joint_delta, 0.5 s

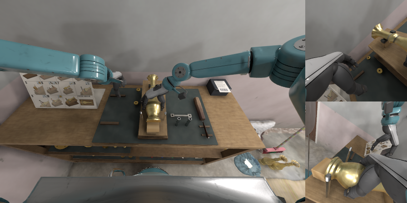R joints 103 24 -118 95 129 -33 -36, 420 -2 154, -18 5 -98, 10 99 3, 71, tips 15 4 124, 23 95 127, 6 85 126. L joints 116 40 -122 118 55 -61 91, 499 166 202, 0 0 -100, -100 1 0, 60, tips 15 -9 124, 24 -84 125, 6 -84 125. Torso joints 351. Base. Head 0 52. Camera 129 0 580, 61 0 -79, 0 -100 0

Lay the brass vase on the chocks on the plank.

R499500499500498501500504t500497500i500502500m500503500 L500500500500500500500499t500500500i500500500m500500500 B500500500
